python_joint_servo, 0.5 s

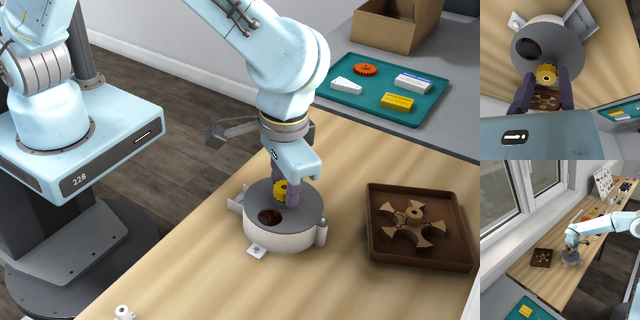R joints 8 36 15 89 -29 66 -64, 615 22 79, 0 0 -100, -84 55 0, 40. Torso joints 362. Camera 857 -409 518, -45 62 -64, 81 59 0
arm.servo_j([0.132, 0.633, 0.267, 1.551, -0.509, 1.154, -1.110])
arm.gripper.move(0.040)
torso.move(0.362)

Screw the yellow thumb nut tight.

arm.servo_j([0.315, 0.663, 0.502, 1.562, -0.689, 1.181, -2.079])
